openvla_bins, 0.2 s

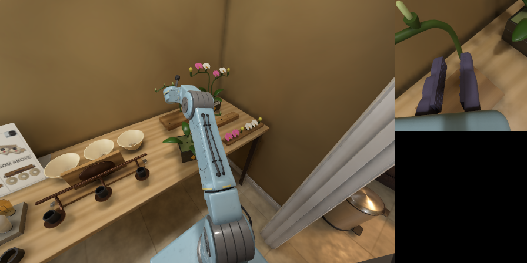R -129 -260 1002, 5 -33 94, 100 -4 -7, 18. Camera 695, 0 -75 -66

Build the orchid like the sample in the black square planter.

128 123 143 128 128 128 64
